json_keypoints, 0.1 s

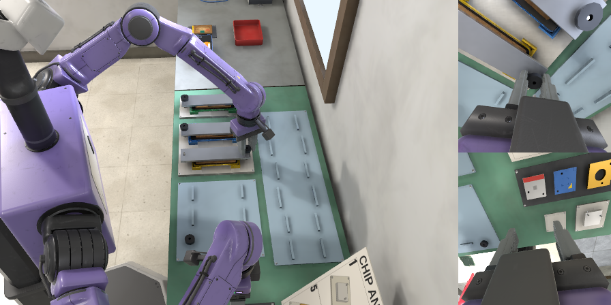R 353 -347 981, 0 0 -100, -28 -96 0, 63. L 559 113 879, 0 0 -100, 99 15 0, 25. Base. Camera 213 -705 1879, 22 62 -76, 94 -34 0
{"right": {"points": [353.3, -347.1, 1101.2, 364.4, -306.9, 981.2, 341.1, -386.9, 981.2]}, "left": {"points": [559.3, 112.5, 999.5, 581.5, 116.0, 879.4, 536.7, 109.2, 879.5]}, "base": [0.0, 0.0, 0.000]}

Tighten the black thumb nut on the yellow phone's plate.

{"right": {"points": [353.3, -346.8, 1101.3, 364.4, -306.6, 981.3, 341.2, -386.7, 981.3]}, "left": {"points": [559.4, 112.3, 999.3, 577.8, 111.0, 879.3, 540.6, 113.9, 879.4]}, "base": [-0.1, 0.0, 0.000]}
